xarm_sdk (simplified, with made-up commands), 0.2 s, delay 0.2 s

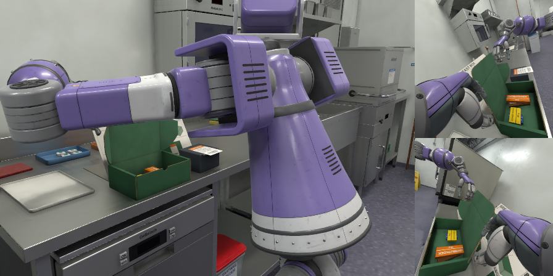R 505 -152 1123, -2 33 -94, 56 78 26, 41, tips 15 19 125, 21 75 125, 4 75 125, -12 76 122. L 503 160 1124, -2 -33 -94, -57 78 -26, 41, tips 15 -19 124, 21 -74 125, 4 -76 125, -12 -76 122. Base. Camera -368 671 1344, 64 -73 -26, -75 -66 1
right.set_servo_cartesian([504.8, -152.4, 1122.7, 164.6, -11.6, 147.5])
right.set_gripper_position(362)
right.move_thumb(15.2, 19.1, 124.6)
right.move_index(20.7, 74.7, 125.1)
right.move_middle(4.0, 75.1, 125.3)
right.move_ring(-12.4, 75.7, 121.5)
left.set_servo_cartesian([503.3, 159.9, 1123.8, -164.3, -11.5, -147.2])
left.set_gripper_position(362)
left.move_thumb(15.2, -19.0, 124.3)
left.move_index(20.9, -74.0, 125.5)
left.move_middle(4.1, -75.7, 125.2)
left.move_ring(-12.4, -75.8, 122.0)
base.move(0.0, 0.0, 0.0)

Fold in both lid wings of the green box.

right.set_servo_cartesian([515.3, -156.6, 1111.7, 166.6, -22.9, 132.7])
right.set_gripper_position(374)
right.move_thumb(15.2, 17.8, 124.6)
right.move_index(20.7, 74.0, 125.1)
right.move_middle(3.9, 74.7, 125.4)
right.move_ring(-12.4, 75.4, 121.5)
left.set_servo_cartesian([513.2, 164.6, 1113.7, -166.7, -22.7, -132.2])
left.set_gripper_position(370)
left.move_thumb(15.2, -18.0, 124.3)
left.move_index(20.7, -75.5, 125.5)
left.move_middle(4.1, -76.0, 125.3)
left.move_ring(-12.4, -75.6, 121.9)
